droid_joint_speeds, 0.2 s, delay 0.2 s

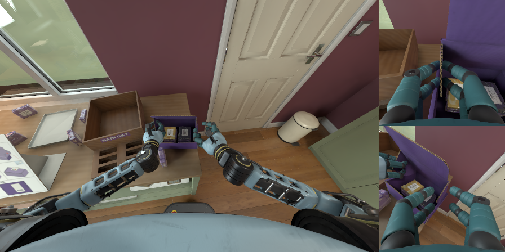R joints 8 47 -56 139 -24 -54 129, 423 -53 1027, 85 39 -35, 50 -79 34, 28, tips 18 -22 131, 19 22 131, -19 22 131, -19 -22 131. L joints 4 40 -49 119 -40 -61 172, 498 167 954, 94 7 -33, 9 -99 5, 0, tips 19 6 131, 19 -7 131, -19 -8 130, -19 6 130. Torso joints 787. Base. Head 0 54. Camera 124 0 1477, 58 0 -81, 0 -100 0

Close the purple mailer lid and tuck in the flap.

[0.16, 0.29, 0.02, 0.01, 0.27, 0.46, -0.17, 0.75, 0.000, 0.000, 0.000, 0.000, 0.000, 0.000, 0.000, 0.000, 0.000, 0.000, 0.000, 0.000, 0.00, 0.00, 0.00, 0.00, 0.00, 0.00, 0.00, 1.00, 0.000, 0.000, 0.000, 0.000, 0.000, 0.000, 0.000, 0.000, 0.000, 0.000, 0.000, 0.000, 0.000, 0.000, 0.000, 0.00, 0.00, 0.00]
